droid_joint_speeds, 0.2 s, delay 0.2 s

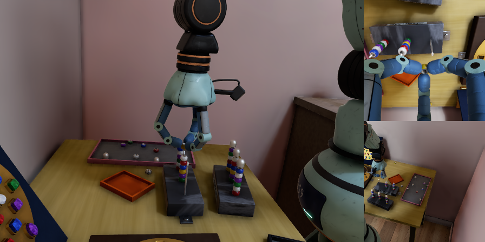R joints -18 13 122 -6 38 -47, 364 115 950, 1 -2 -100, 35 94 -1, 10, tips 0 -13 133, 12 6 133, -12 6 133. Torso joints 271. Base. Camera 344 600 1150, 6 -95 -29, -99 -9 9

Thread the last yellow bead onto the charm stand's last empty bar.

[-0.01, 0.00, 0.01, 0.01, -0.01, 0.00, 0.96, 0.000, 0.000, 0.000, 0.000, 0.000, 0.000, 0.000, 0.000, 0.000, 0.000, 0.000, 0.000, 0.00]
